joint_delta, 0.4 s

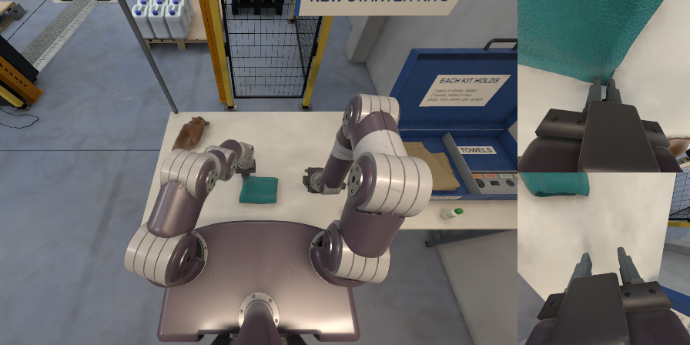R joints 9 31 55 106 -11 -44 -89, 396 -212 969, 52 6 -85, 85 -1 52, 50. L joints -17 72 55 17 -4 36 -154, 482 66 820, 0 5 -100, -9 99 5, 13. Torso joints 898. Base. Head 0 62. Camera 7 -1 1755, 47 0 -88, 0 -100 0

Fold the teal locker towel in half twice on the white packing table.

L495507492498501505504494 B500500500
